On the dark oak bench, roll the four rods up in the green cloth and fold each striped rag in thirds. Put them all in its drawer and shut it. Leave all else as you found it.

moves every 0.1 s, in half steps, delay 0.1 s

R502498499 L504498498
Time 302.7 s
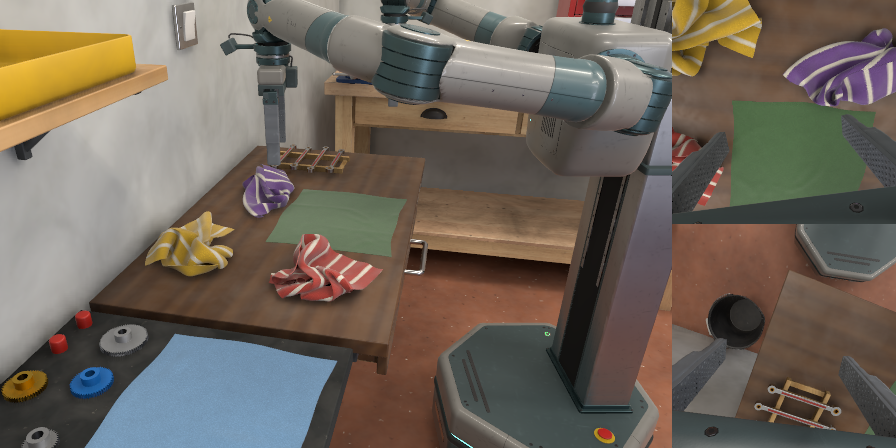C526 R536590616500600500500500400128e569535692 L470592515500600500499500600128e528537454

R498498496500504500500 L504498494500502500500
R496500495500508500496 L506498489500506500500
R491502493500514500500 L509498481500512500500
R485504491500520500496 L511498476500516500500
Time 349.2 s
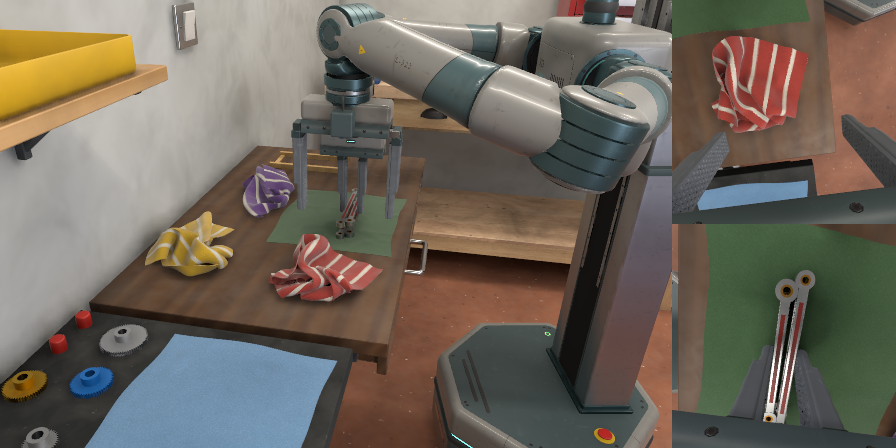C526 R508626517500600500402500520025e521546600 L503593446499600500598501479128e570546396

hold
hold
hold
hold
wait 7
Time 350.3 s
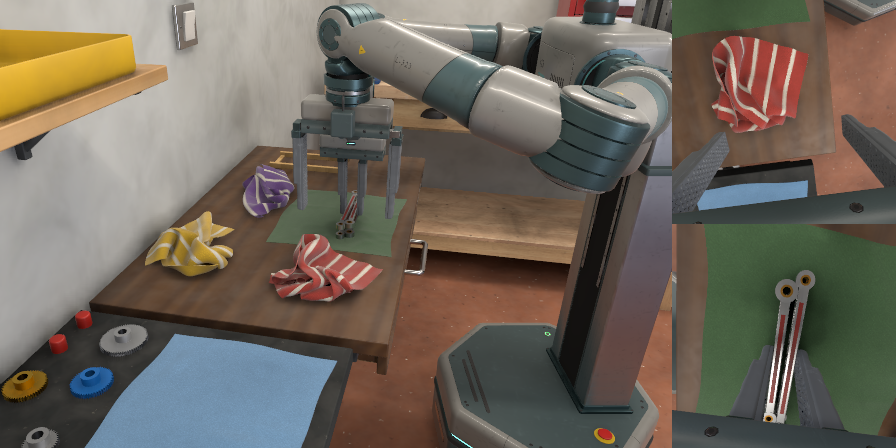C526 R508627517500600500402500520025e521546600 L503593446499600500598501479128e570546396

hold
R501498502
R501502502
R502504504
R503506503
R503506503
R503504501500500500510
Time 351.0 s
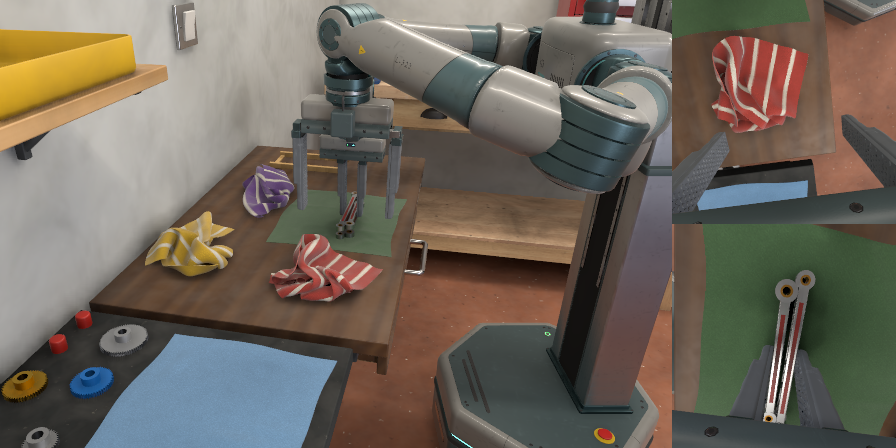C526 R508628517500600500402500520025e521547600 L503593446499600500598501479128e570546396

hold
R503498501500500500504
hold
hold
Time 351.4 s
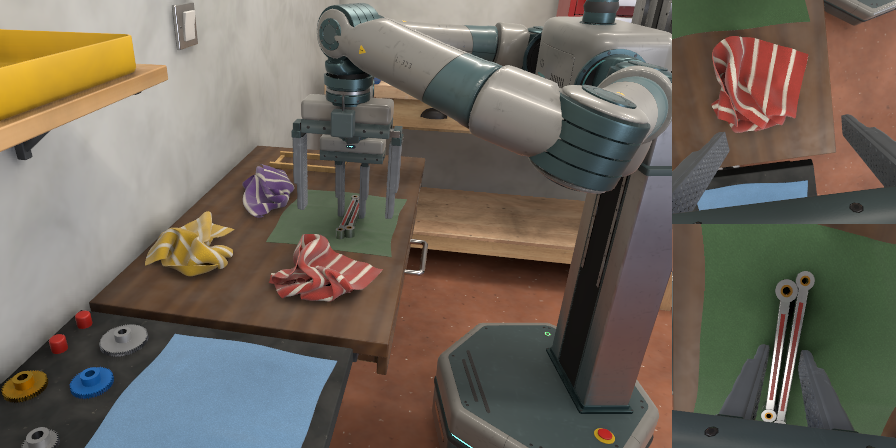C526 R508628517500600500402500520032e521547600 L503593446499600500598501479128e570546396

hold
R501498502498500501505
hold
hold
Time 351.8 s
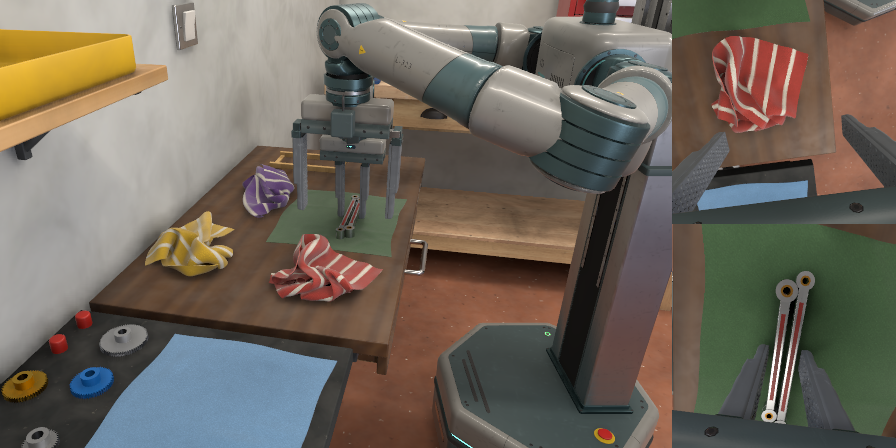C526 R508628517500600500402500520035e521548600 L503593446499600500598501479128e570546396

hold
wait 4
R503488503 L503500507500500500494
R503476503 L506504510500500500488
R503462501 L509508516
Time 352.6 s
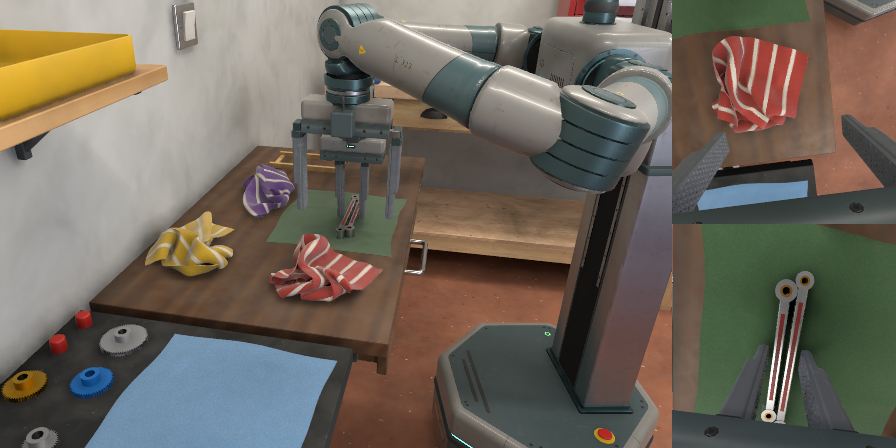C526 R508628517500600500402500520035e521547600 L503593446499600500598501479121e570546396

R501456502 L510510520500500500494
R501456502 L512512523
R503464503 L512514528500500500488
R509478507 L514516533
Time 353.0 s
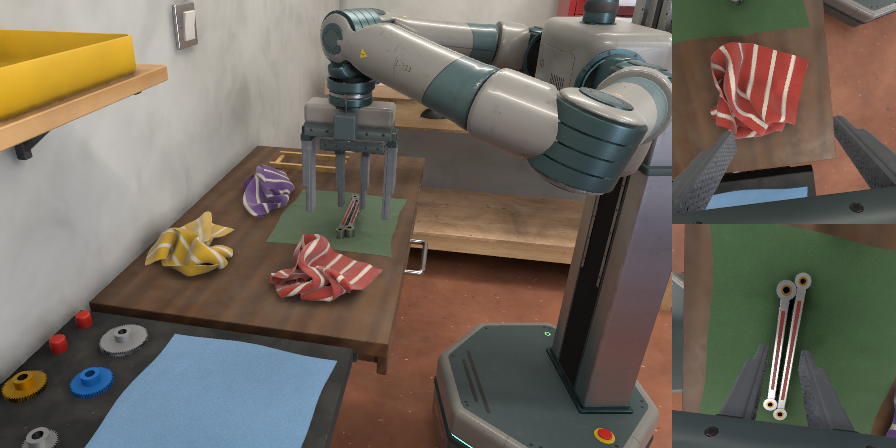C526 R508621517500600500402500520035e522543601 L505595449499600500598501479098e569547396

R516490513 L518520538500500500489
R528496525 L523522545
R541498535500500500497 L526524552499500498488
R554500545e502490540 L529528559
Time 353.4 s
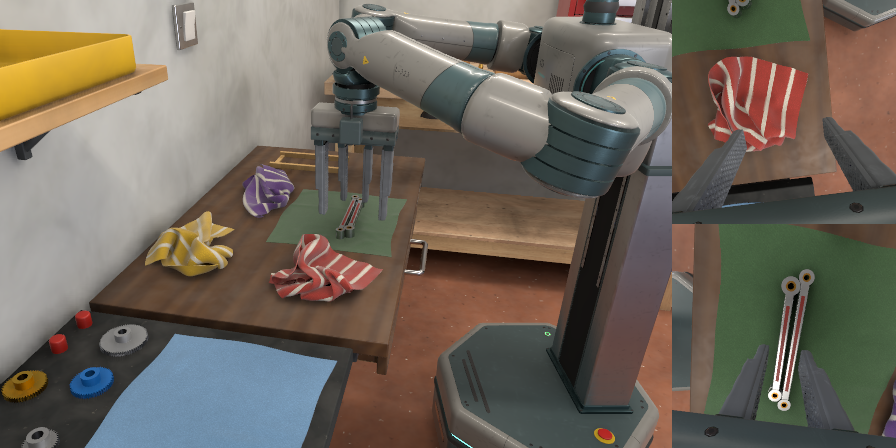C526 R510619518500600500402500520035e522542603 L507598454499600500598501479087e568548397

R560502551 L532530565502500499488e478508516
R566502555 L535534568502500499500e478510516
R569504556 L536536570502500499489e474512520
R568504554 L536538570e471514523
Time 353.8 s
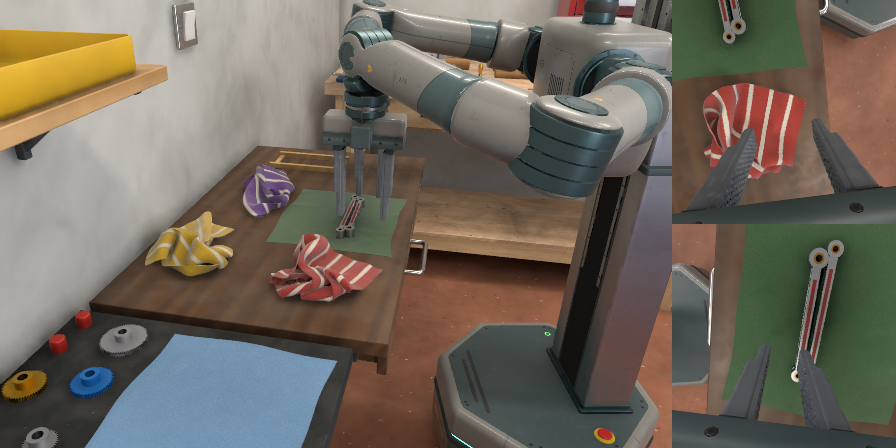C526 R521620527499600499402500520032e522540613 L512604466500600500598500479052e564550400

R560506551502500499497 L532538567500500500488e472514521
R551506544 L530540561
R541506535 L530540555500500500489
R530512524 L526540547
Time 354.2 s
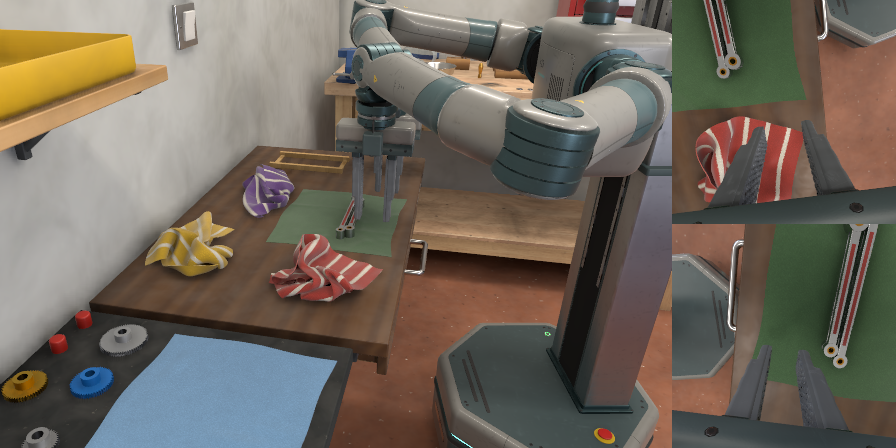C526 R529621534499600500402499520029e523539618 L517610475500600500598500480040e560551403

R520516517 L519540540
R514524513 L514542529
R511528511 L509544522
R510528509 L509546516
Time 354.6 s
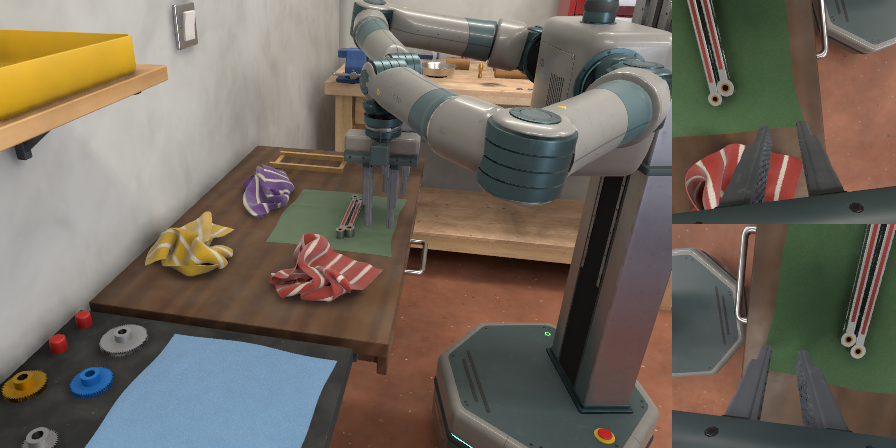C526 R533624537500600500402500520029e523540620 L520617482500600500598500480029e557555406

R509522507 L508546514
L507542512
R503506503 L506534510
L503522507
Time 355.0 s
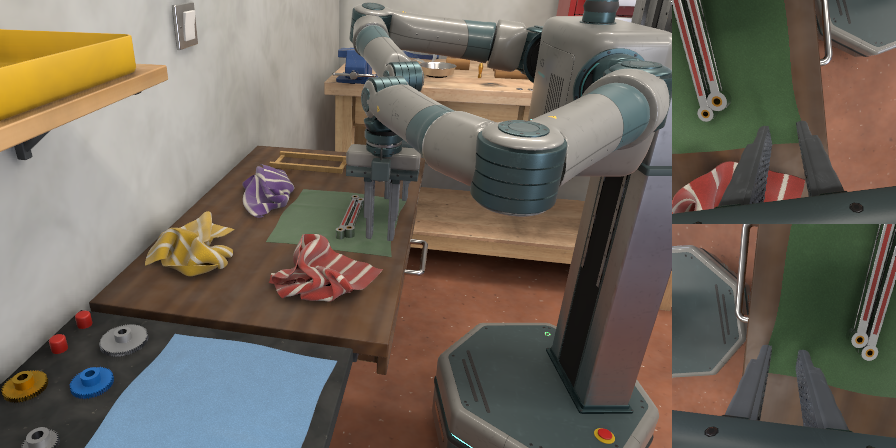C526 R534628538500600500402500520029e523543620 L521626484500600500598500479029e555560407

hold
hold
L503498501500500500500
hold
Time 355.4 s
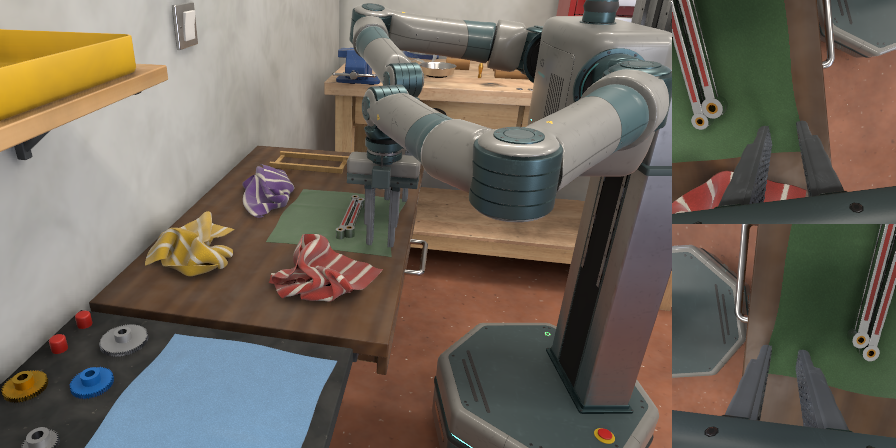C526 R534628538500600500402500520029e523543620 L522628485500600500598500479029e555561407

hold
R501500502 L501500502
R501504502 L501502502
R501506502 L501506502
R501508502 L501508502
R501510502 L501508502
